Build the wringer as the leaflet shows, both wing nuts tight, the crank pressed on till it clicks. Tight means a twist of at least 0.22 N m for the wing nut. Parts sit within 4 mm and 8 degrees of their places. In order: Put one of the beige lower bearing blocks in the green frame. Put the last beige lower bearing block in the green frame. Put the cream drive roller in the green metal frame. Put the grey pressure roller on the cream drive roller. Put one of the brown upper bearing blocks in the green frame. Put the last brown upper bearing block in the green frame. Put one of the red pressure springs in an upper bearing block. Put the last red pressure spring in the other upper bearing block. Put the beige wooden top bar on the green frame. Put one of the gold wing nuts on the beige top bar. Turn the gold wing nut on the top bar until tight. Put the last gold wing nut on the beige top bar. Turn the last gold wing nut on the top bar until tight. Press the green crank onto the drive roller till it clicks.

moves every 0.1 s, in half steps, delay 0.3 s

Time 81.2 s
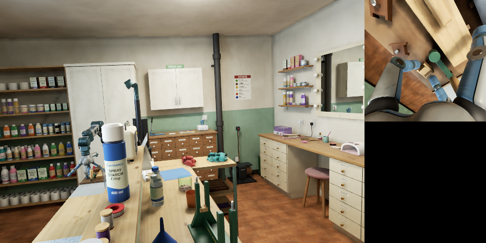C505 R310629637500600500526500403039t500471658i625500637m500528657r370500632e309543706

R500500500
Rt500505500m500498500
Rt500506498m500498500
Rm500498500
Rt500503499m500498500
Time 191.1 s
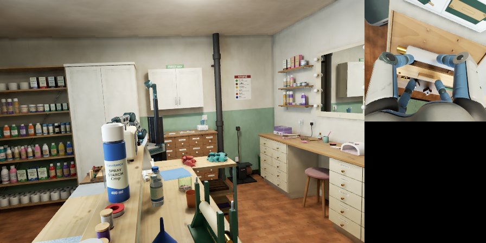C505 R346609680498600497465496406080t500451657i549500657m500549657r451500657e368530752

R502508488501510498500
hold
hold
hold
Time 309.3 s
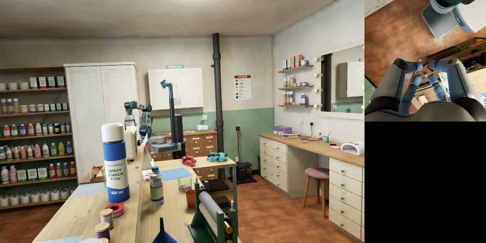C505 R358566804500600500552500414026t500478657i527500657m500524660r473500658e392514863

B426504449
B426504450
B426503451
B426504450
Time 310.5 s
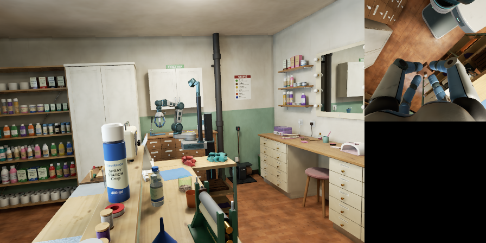C505 R431566862500600500508500400026t500478657i527500657m500524660r473500658e488514899

B441503460
B445503463
B449502466
B452502470
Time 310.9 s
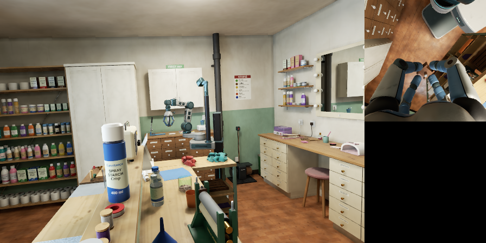C505 R457566872500600500495500400026t500478657i527500657m500524660r473500658e518514901

B456502471
B461502474
B465501478
B470501483
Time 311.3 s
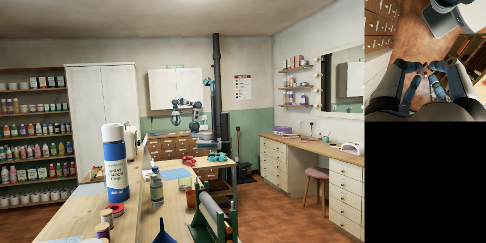C505 R478566877500600500484500401026t500478657i527500657m500524660r473500658e543514899

R501500496 B474501485
R498500499 B479501488
B484501492
B490500495
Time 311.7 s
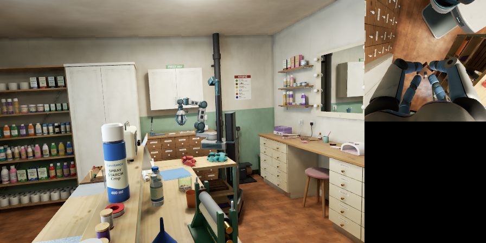C505 R493566879500600500477500403026t500478657i527500657m500524660r473500658e560514897

B495500497
hold
hold
hold
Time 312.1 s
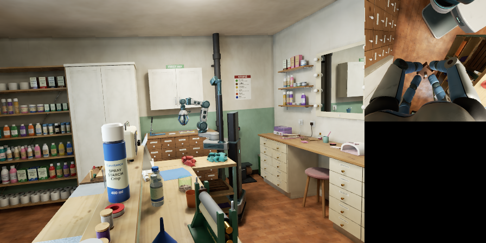C505 R498566879500600500475500403026t500478657i527500657m500524660r473500658e567514895

hold
hold
hold
hold
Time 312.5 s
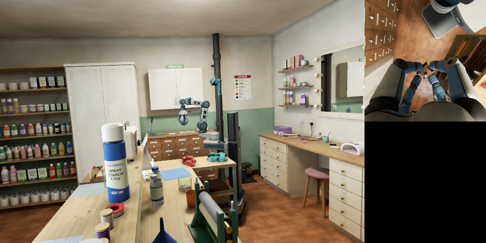C505 R498566879500600500475500403026t500478657i527500657m500524660r473500658e568514895

hold
B499500499
B496500497
B492500494
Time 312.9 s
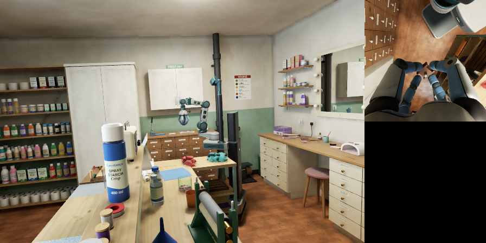C505 R498566880500600500474500403026t500478657i527500657m500524660r473500658e568514895

B487500490
B483500486
B479500483
B474500480
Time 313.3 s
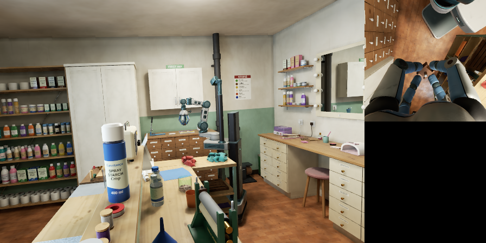C505 R501566880500600500473500404026t500478657i527500657m500524660r473500658e570514895

B470500477
B466501473
B462501468
R501500503 B458501465
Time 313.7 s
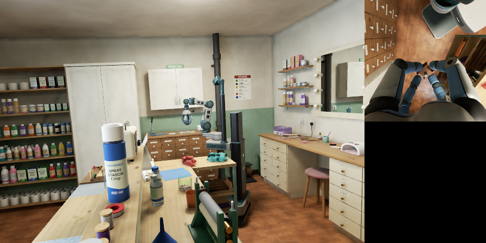C505 R511567882500600500467500406026t500478657i527500657m500524660r473500658e579514892

B455501462
B452502458
B448502455
B445502453
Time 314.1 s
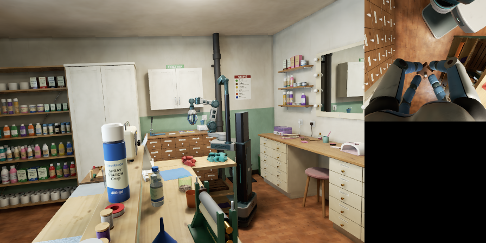C505 R528566883500600500458500409026t500478657i527500657m500524660r473500658e597514887

B442503451
B439503447
B437503446
B435503445
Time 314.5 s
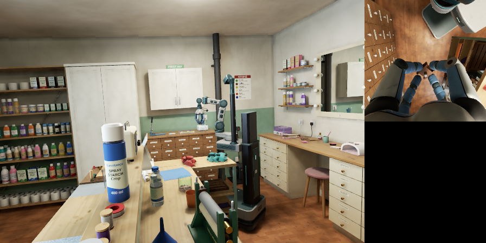C505 R552566882500600500446500416026t500478657i527500657m500524660r473500658e619514877

B433504442
B431504440
B429504440
B428504439
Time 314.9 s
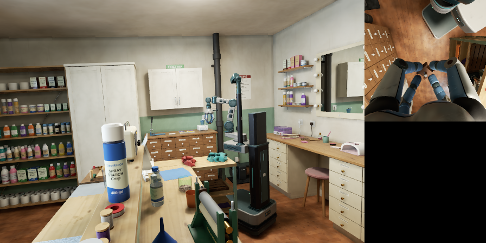C505 R580567877500600500432500426026t500478657i527500657m500524660r473500658e645514861

B427505437
B426505437
B425505438
B425505438
